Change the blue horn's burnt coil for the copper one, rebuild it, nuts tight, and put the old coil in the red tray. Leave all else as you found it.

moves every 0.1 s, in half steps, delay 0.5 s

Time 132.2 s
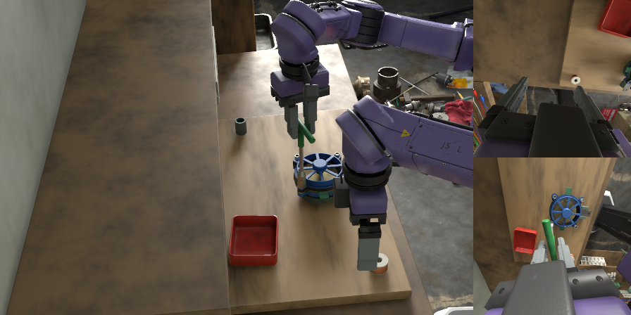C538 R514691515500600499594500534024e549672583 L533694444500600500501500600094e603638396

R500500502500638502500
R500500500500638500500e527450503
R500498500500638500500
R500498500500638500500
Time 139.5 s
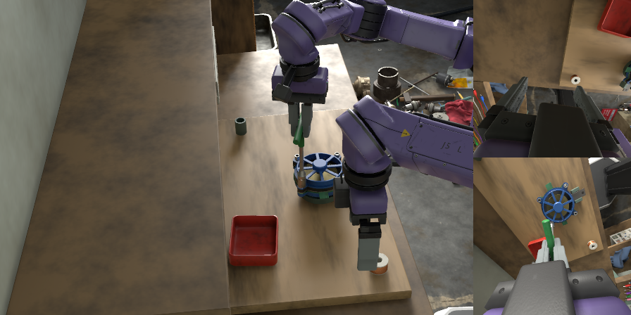C538 R514692515500600500598500482011e550669584 L533694444500600500501500600094e603638396

R500470500e510466498
R500458500e516452497
R502458500500506500500e515454495
R502470500500538500500
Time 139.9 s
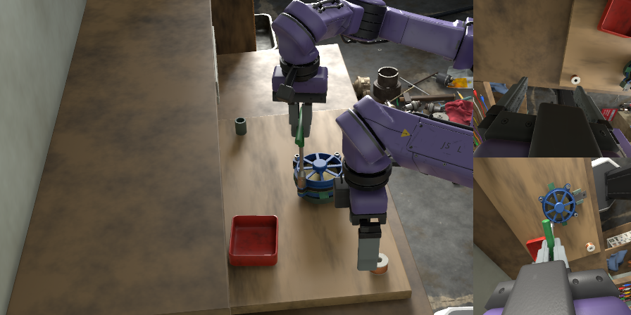C538 R514692515500600500599500485011e550669584 L533694444500600500501500600094e603638396

R500484500500574500500
R500494500500600500500
R500498502500608500500
R500498502500610502500e521460504
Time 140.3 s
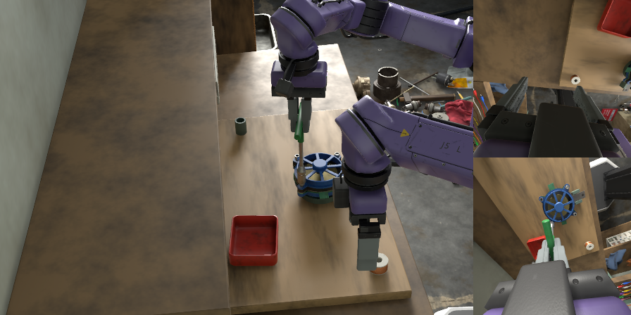C538 R513688515500600500599500485011e551664584 L533694444500600500501500600094e602638396

R503498504500606502500
R511494514496586501500
R522490530492562502500
R534486546490546502500
